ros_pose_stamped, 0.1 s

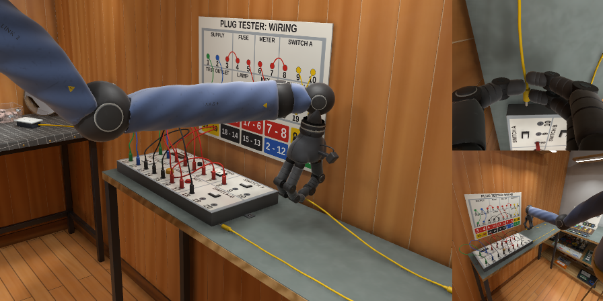R 960 -267 70, -7 11 -99, -99 -14 6, 1, tips 0 -14 159, 15 6 160, -15 13 160. Base. Camera 244 -1148 546, 47 83 -30, 87 -49 1
pose: {position: {x: 0.9598, y: -0.2673, z: 0.0695}, orientation: {x: -0.753, y: 0.655, z: 0.064, w: 0.018}}
gripper: {position: 0.0010}
thumb: {thumb_x: 0.0000, thumb_y: -0.0140, thumb_z: 0.1590}
index: {index_x: 0.0152, index_y: 0.0063, index_z: 0.1601}
middle: {middle_x: -0.0152, middle_y: 0.0126, middle_z: 0.1601}
base: {forward: 0.0000, left: 0.0000, turn_left: 0.000}

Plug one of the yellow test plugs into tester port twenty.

pose: {position: {x: 0.9329, y: -0.2609, z: 0.0976}, orientation: {x: -0.809, y: 0.588, z: 0.013, w: -0.019}}
gripper: {position: 0.0005}
thumb: {thumb_x: 0.0000, thumb_y: -0.0095, thumb_z: 0.1565}
index: {index_x: 0.0152, index_y: 0.0043, index_z: 0.1585}
middle: {middle_x: -0.0152, middle_y: 0.0091, middle_z: 0.1586}
